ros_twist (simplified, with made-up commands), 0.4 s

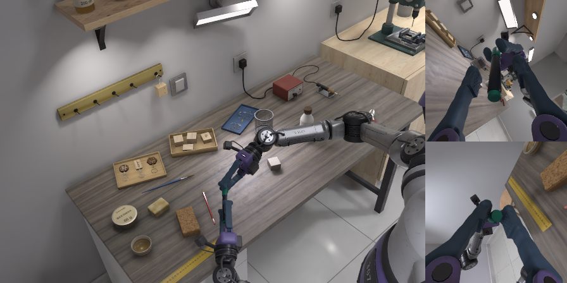R 597 -227 182, 48 83 -27, -4 -28 -96, 15. L 578 -150 161, 21 -95 24, -31 17 93, 48. Camera 355 641 1162, 22 -72 -66, -97 -23 -7

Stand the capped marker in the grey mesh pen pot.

right_twist: {linear: {x: 0.014, y: -0.071, z: 0.017}, angular: {x: 0.00, y: 0.00, z: 0.00}}
right_gripper: {position: 0.000}
left_twist: {linear: {x: -0.016, y: 0.071, z: -0.020}, angular: {x: 0.00, y: 0.00, z: 0.00}}
left_gripper: {position: 0.048}
